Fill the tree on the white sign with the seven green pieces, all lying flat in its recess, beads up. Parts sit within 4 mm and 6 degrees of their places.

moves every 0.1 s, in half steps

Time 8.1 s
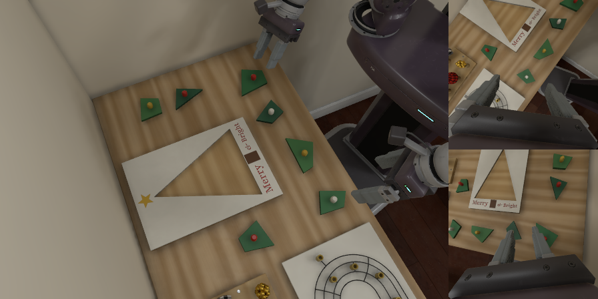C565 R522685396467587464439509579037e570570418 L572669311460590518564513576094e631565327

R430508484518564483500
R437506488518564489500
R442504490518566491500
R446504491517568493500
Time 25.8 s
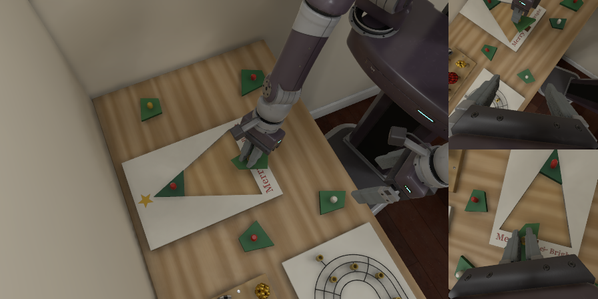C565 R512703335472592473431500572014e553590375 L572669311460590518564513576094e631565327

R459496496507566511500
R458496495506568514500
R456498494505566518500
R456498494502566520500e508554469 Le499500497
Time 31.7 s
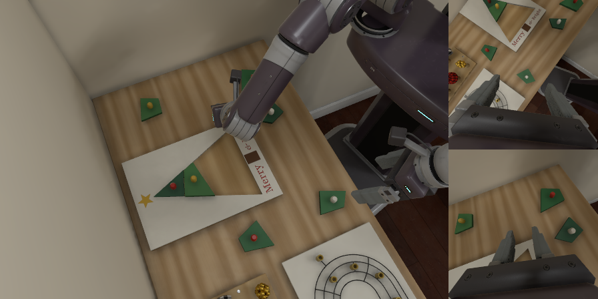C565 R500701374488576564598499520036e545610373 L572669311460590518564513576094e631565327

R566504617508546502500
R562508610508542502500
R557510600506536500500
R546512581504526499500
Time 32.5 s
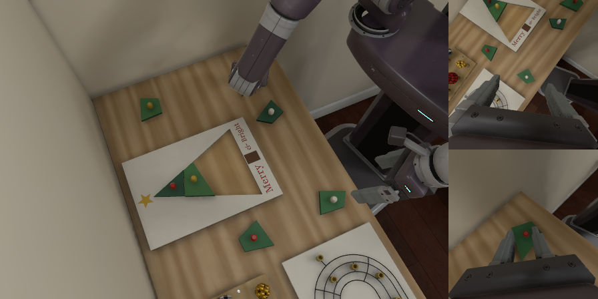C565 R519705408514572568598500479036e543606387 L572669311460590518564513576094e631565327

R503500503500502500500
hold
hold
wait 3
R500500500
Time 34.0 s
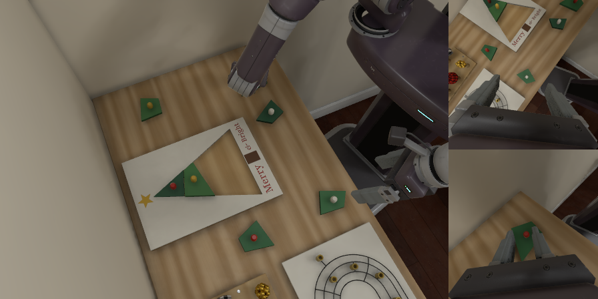C565 R520708409515572568598500478036e542608388 L572669311460590518564513576094e631565327

R514550529
R509536519
R503518509
hold
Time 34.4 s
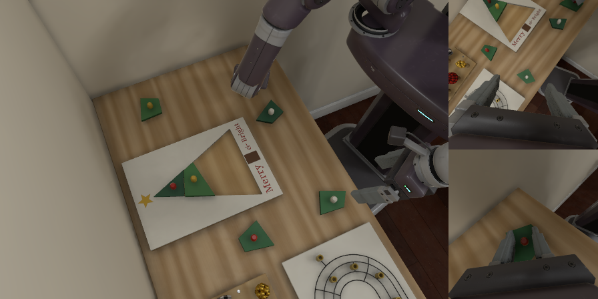C565 R521716414515572568598500478036e540613388 L572669311460590518564513576094e631565327

hold
hold
R502500501500500500463
hold
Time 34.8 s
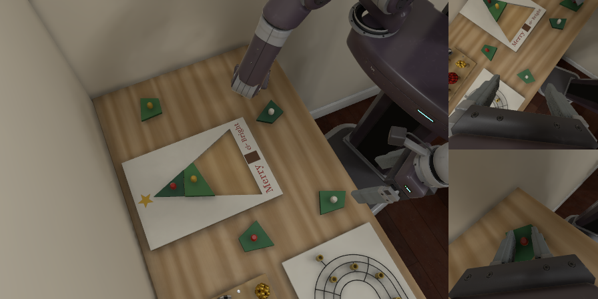C565 R521717414515572568598500478019e540613388 L572669311460590518564513576094e631565327

R502498501
hold
hold
hold
R498476493500490500500
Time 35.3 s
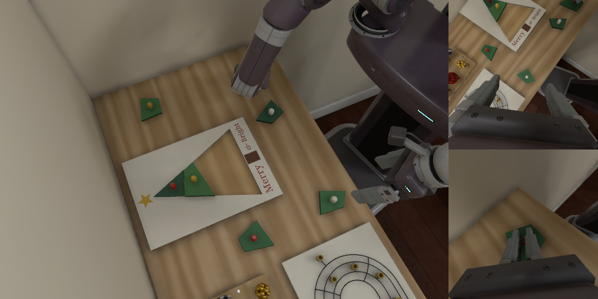C565 R521716414515572568598500478014e540613388 L572669311460590518564513576094e631565327

R491454482500480500500
R483450467498462499500
R476460455496448499500
R473472447495438496500
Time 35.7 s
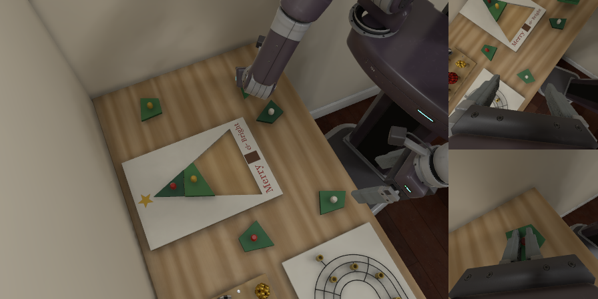C565 R517707406494573568600499509014e547605386 L572669311460590518564513576094e631565327

R471478445493432496500
R471484447490430493500
R471486447490432491500
R473490445491432489500
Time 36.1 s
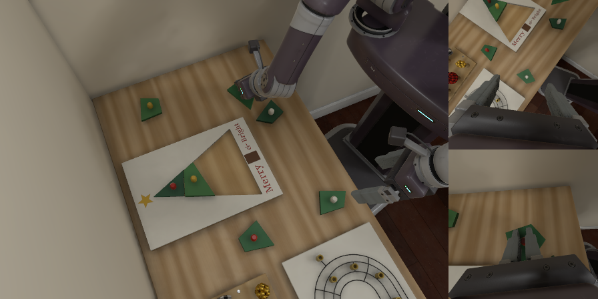C565 R510704394468578553582495557014e554599384 L572669311460590518564513576094e631565327

R475492446491432489500
R474494448491432489500
R476494449492432487500
R478494451492432487500
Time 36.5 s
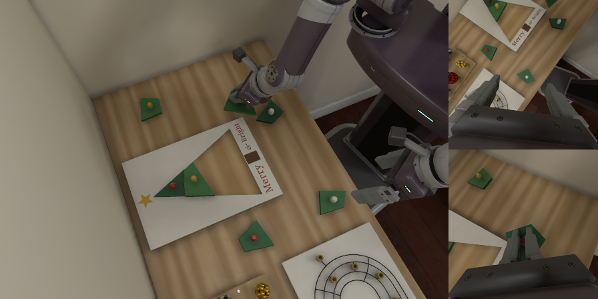C565 R505703383455585529544493589014e557594387 L572669311460590518564513576094e631565327

R478494451493432489500
R480494452493432489500
R481496452492432491500
R481496454492432493500
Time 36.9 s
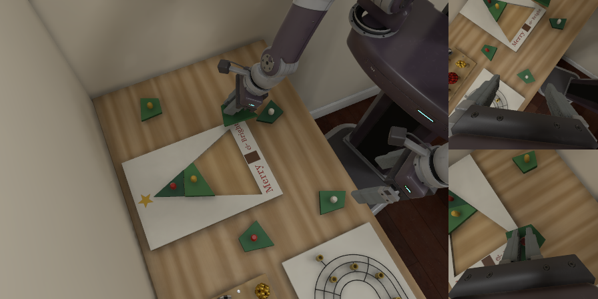C565 R501703372454589501495496600014e557592391 L572669311460590518564513576094e631565327

R483496455493432496500
R483496455492432498500
R483496455490432499500
R483496455489430501500
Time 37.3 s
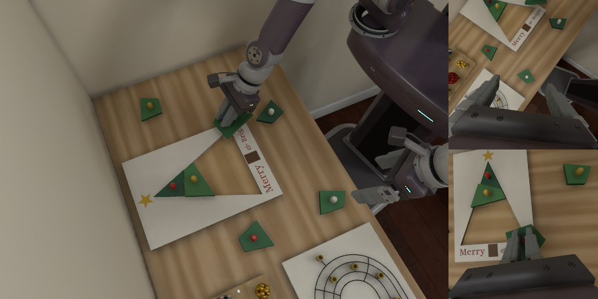C565 R497703362463589475447502585014e554593395 L572669311460590518564513576094e631565327

R485496455486430504500
R485498455484432505500
R483498455482434509500
R483502453480434510500
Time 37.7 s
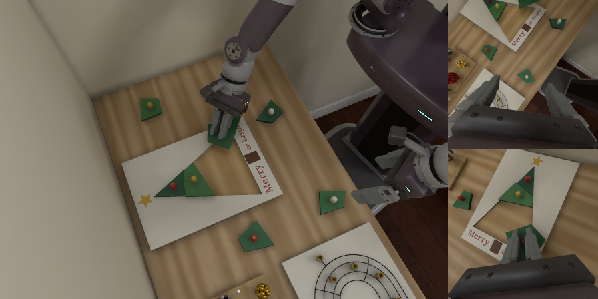C565 R494703352478584450413506548014e550601399 L572669311460590518564513576094e631565327

R483504453478436510500
R481506452477440512500
R481510454479446512500
R485520462484456510500
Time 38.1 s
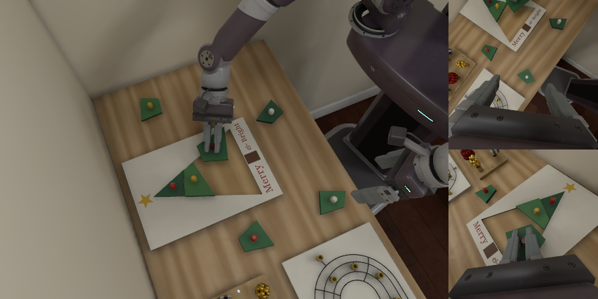C565 R491705342498575434400503506014e541613398 L572669311460590518564513576094e631565327

R488526471487470507500
R493522483492484504500
R495514494
R500506500
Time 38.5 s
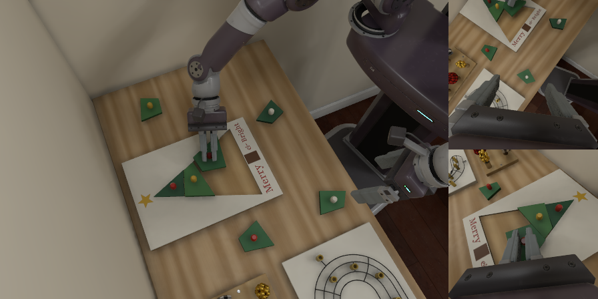C565 R489710339504572431400501495014e536622397 L572669311460590518564513576094e631565327

hold
hold
hold
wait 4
R502500501
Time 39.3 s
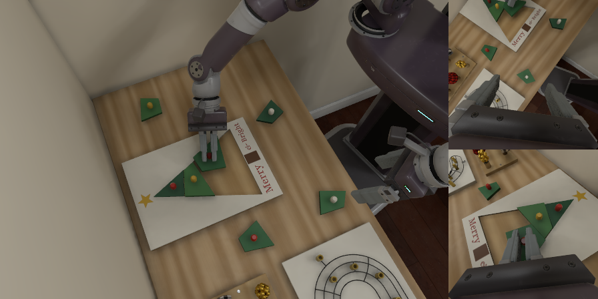C565 R489710339503572431400501496014e536622397 L572669311460590518564513576094e631565327

R503506497
R504508495
R504508495502500501500
R503508497
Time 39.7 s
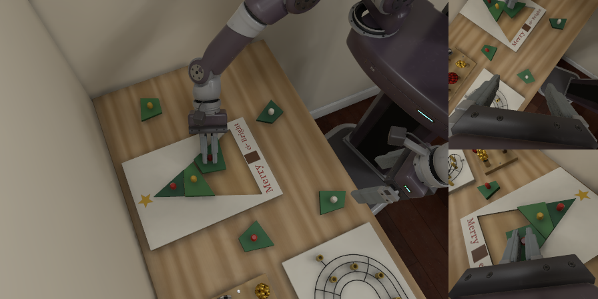C565 R490712338503572431400501496014e535623396 L572669311460590518564513576094e631565327

R503508499
R502506501
R502506501
R499504502
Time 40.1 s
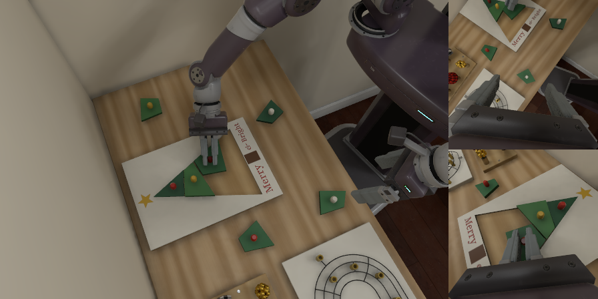C565 R490714338503573431400501496014e535625396 L572669311460590518564513576094e631565327

R497502501
R497500501
R499502502
hold
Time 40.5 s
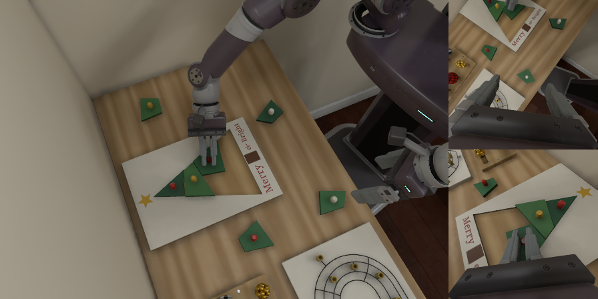C565 R489714338503573431400501496014e534626396 L572669311460590518564513576094e631565327

R502500501
hold
hold
R502498501500502500523
hold
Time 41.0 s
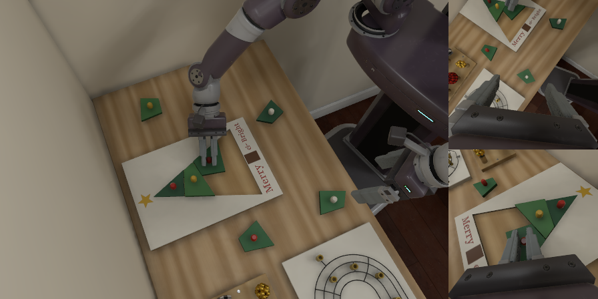C565 R489715338503573431400500496032e535626396 L572669311460590518564513576094e631565327

R502498501500500500500
hold
hold
hold
R511474499498496499500 L508508500509494505460
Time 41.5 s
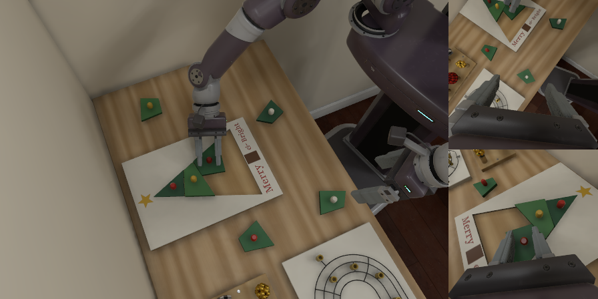C565 R489715338503573431400501496037e535626396 L572669311460590518564513576094e631565327

R525450495497490501500 L513518500517486512460
R561442486497480501500 L520526498525476520460
R598450474498470499500 L523530495530468526473
R623464468499464497500 L523532493527462527500
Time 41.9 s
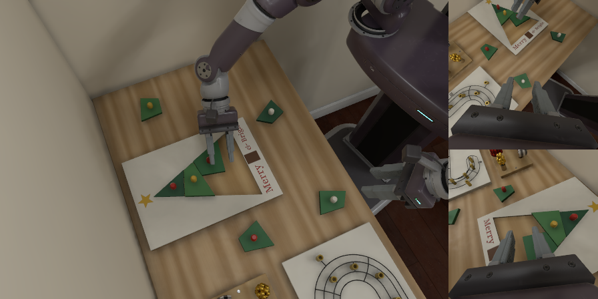C565 R500705335512571431401500483037e540616395 L575675311446580525550506587037e630569320

R630476465499464497500 L519530493521460526500
R635486465499466497500 L516524495514466521500
R637494465497466497500 L512516495508474515500
R637498465495468496500 L509510499505482510500
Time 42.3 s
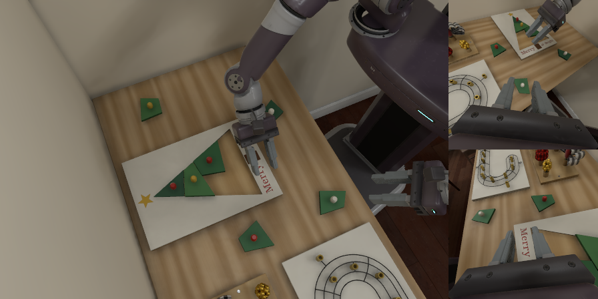C565 R524702329526571435407500463037e550610390 L578680309430569520529501596037e630575312

R635502465495470496500 L506504500503490505500
R628506467496474499500
R615510469496478499500 L502500501500498500500
R592512474496484499500
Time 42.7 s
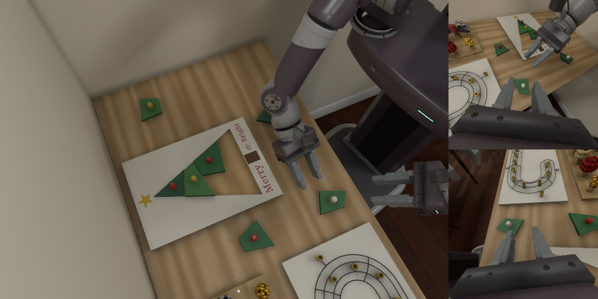C565 R551703321540569439416500445037e560609385 L579681309427566517522500597037e631576311

R567512479498488499500 L499498502
R542512488
R519510493
R507506498
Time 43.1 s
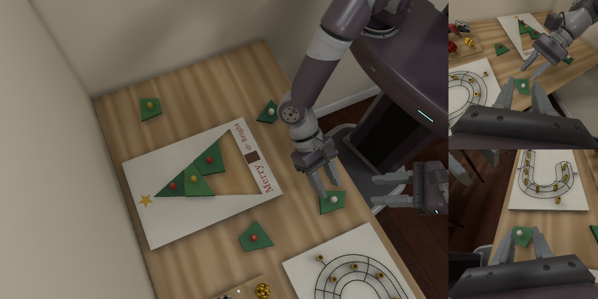C565 R563706317544568442420500439037e563610382 L579681309427566517522500598037e630576311

hold
hold
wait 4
L503498503
L503496505
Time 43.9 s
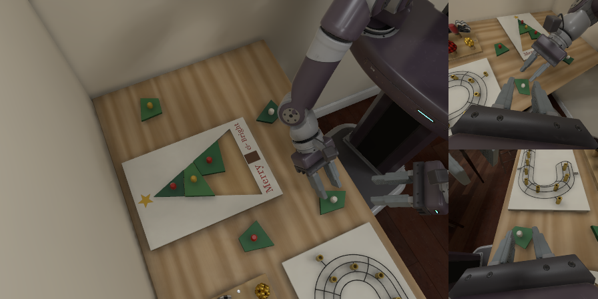C565 R563707317544568442420500439037e563611381 L579681309427566517522500598037e631576311

hold
hold
hold
hold
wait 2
